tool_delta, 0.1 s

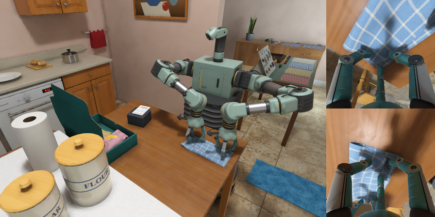R 166 682 857, 0 100 0, 78 0 62, 45, tips 0 -31 146, 26 15 147, -26 16 146. L 307 684 753, 0 100 0, -58 0 82, 45, tips 0 30 146, 27 -16 146, -27 -16 146. Base. Camera 710, -1 50 87, 100 1 0

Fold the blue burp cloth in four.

R501500486500500500499t500500500i500500500m500500500 L500499486500500500499i500500500m500500500 B500500500
